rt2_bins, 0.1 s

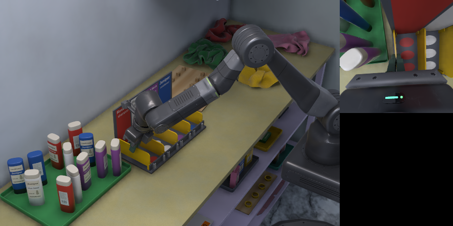R 596 420 71, 34 -2 -94, -5 -100 0, 2. Base. Camera -291 1509 1212, 46 -68 -58, -83 -56 0

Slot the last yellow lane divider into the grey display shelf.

0 127 128 126 128 128 128 254 128 128 128
